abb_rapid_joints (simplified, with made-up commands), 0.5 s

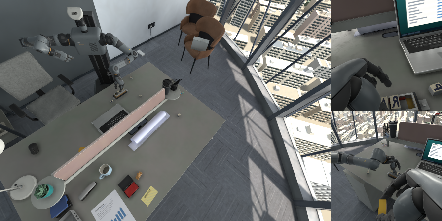R joints 59 88 -22 123 144 -80 20, 372 -121 380, -57 24 -79, 56 82 -15, 11, tips 17 27 123, 25 65 125, 6 45 64, -14 43 57. L joints 11 56 -28 126 19 -82 106, 555 254 88, 26 -33 -91, -66 -75 8, 27, tips 17 -16 123, 26 -76 125, 6 -43 71, -13 -42 62. Torso joints 566. Base. Camera 1590 454 1358, -48 18 -86, 19 98 10
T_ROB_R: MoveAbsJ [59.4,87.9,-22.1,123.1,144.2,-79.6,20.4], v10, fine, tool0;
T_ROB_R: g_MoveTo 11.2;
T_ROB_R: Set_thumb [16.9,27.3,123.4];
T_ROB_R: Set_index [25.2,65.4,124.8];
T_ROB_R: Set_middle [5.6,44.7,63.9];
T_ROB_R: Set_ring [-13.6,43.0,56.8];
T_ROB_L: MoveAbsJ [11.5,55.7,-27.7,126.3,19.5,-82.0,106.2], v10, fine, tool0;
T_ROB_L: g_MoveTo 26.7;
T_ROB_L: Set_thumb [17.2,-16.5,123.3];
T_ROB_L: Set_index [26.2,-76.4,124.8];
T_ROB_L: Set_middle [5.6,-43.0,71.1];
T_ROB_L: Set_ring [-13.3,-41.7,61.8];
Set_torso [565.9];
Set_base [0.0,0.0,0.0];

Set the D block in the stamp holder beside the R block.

T_ROB_R: g_MoveTo 0.0;
T_ROB_R: Set_thumb [20.1,43.3,118.9];
T_ROB_R: Set_index [24.2,49.5,119.8];
T_ROB_R: Set_ring [-13.5,43.0,56.8];
T_ROB_L: MoveAbsJ [2.2,67.3,-11.7,131.6,41.0,-68.7,84.6], v150, fine, tool0;
T_ROB_L: g_MoveTo 29.3;
T_ROB_L: Set_thumb [17.2,-14.9,123.3];
T_ROB_L: Set_index [26.0,-77.6,124.9];
T_ROB_L: Set_middle [5.6,-43.7,74.4];
T_ROB_L: Set_ring [-13.3,-40.5,66.5];
Set_base [0.2,0.0,0.0];
